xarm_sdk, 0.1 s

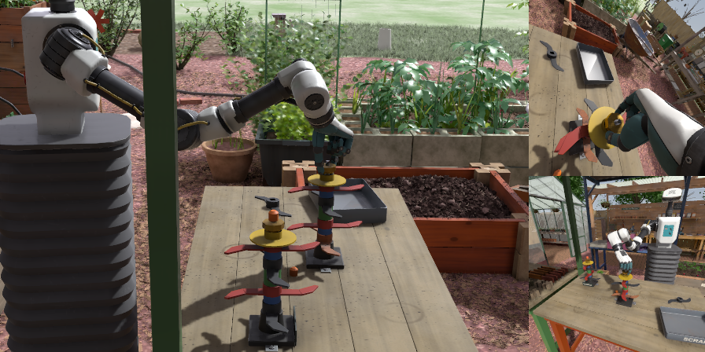R 609 -361 240, 0 -1 -100, 71 71 0, 21, tips 16 22 124, 15 71 125, 6 45 63, -10 42 56, -22 42 51. Base. Camera 191 -2082 788, 15 94 -31, 99 -15 1
arm.set_servo_cartesian([608.7, -361.1, 239.6, -179.9, 0.3, 134.9])
arm.set_gripper_position(188)
arm.move_thumb(15.7, 21.8, 124.2)
arm.move_index(14.6, 71.4, 125.2)
arm.move_middle(6.1, 44.7, 63.1)
arm.move_ring(-10.2, 42.3, 56.1)
arm.move_little(-21.9, 41.9, 51.0)
base.move(0.0, 0.0, 0.0)

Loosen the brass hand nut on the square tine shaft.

arm.set_servo_cartesian([608.2, -361.3, 239.8, -180.0, 0.2, 135.1])
arm.set_gripper_position(51)
arm.move_thumb(15.9, 41.5, 119.1)
arm.move_index(16.9, 53.9, 120.5)
arm.move_middle(6.1, 44.0, 63.6)
arm.move_ring(-10.4, 42.5, 55.9)
arm.move_little(-21.4, 41.7, 51.1)
base.move(0.0, -0.1, 0.0)
